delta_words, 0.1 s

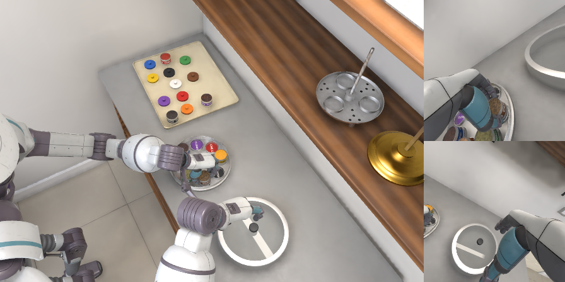R 62 1081 403, 0 100 0, 92 0 40, 119, tips 21 -14 152, 30 130 154, 6 130 155. L -35 1296 671, 0 100 0, -85 1 -53, 44, tips 21 -26 153, 30 -90 155, 6 -91 155. Base. Camera 1353, 0 84 54, 100 0 0

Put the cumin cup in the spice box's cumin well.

R right 0 L down 9 tipaway 0 close 15t500489498i500507499m500504499 B500500500
